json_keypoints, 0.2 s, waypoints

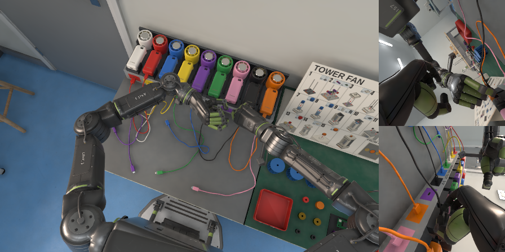R 574 -80 95, 76 4 -65, -5 100 -1, 2, tips 19 34 106, 18 57 108, 6 45 63, -10 43 56, -22 42 51. L 504 -27 187, 38 -93 -3, 93 38 0, 15, tips 17 -26 107, 18 -68 107, 7 -43 74, -10 -41 66, -21 -39 60. Base. Camera 176 1 951, 30 10 -95, 35 -94 1
{"right": {"points": [482.9, -84.9, 172.2, 575.0, -91.5, 94.9, 573.8, -69.2, 94.7], "thumb": [19.0, 33.6, 106.5], "index": [18.5, 57.1, 108.3], "middle": [6.4, 44.9, 63.1], "ring": [-10.0, 43.1, 56.1], "little": [-22.0, 41.8, 50.6]}, "left": {"points": [458.3, 83.9, 190.4, 519.8, -20.6, 187.0, 487.6, -33.7, 186.9], "thumb": [17.3, -25.7, 106.6], "index": [17.5, -67.9, 107.5], "middle": [6.6, -43.1, 74.1], "ring": [-9.9, -40.6, 65.9], "little": [-21.5, -39.1, 59.8]}, "base": [0.0, 0.0, 0.000]}

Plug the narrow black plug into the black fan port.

{"right": {"points": [485.2, -85.6, 171.9, 577.6, -92.0, 94.9, 576.4, -71.2, 94.6], "thumb": [19.4, 45.5, 99.7], "index": [20.2, 46.1, 101.5], "ring": [-10.1, 43.3, 56.0], "little": [-21.6, 41.9, 50.5]}, "left": {"points": [458.0, 83.2, 190.3, 519.4, -21.3, 186.9, 487.1, -34.5, 186.8], "thumb": [17.2, -25.6, 106.6], "middle": [6.5, -43.2, 73.5], "ring": [-9.9, -40.6, 66.1], "little": [-20.7, -39.2, 58.0]}}
